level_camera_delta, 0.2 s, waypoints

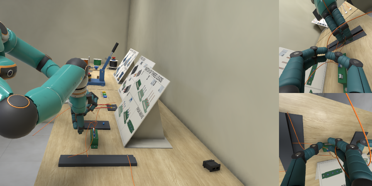R -183 354 929, 0 94 35, -37 -32 87, 11, tips 0 -15 145, 12 14 146, -12 13 147. L -162 309 1013, 56 16 -81, -59 76 -27, 0, tips 0 8 130, 12 -4 131, -12 -4 131. Base. Camera 435, 2 22 98, 100 -9 0

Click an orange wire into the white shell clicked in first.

R496522525493481484501t500500500i500500500m500500500 L509518519474496530500t500496497i500503498m500504498 B500500500
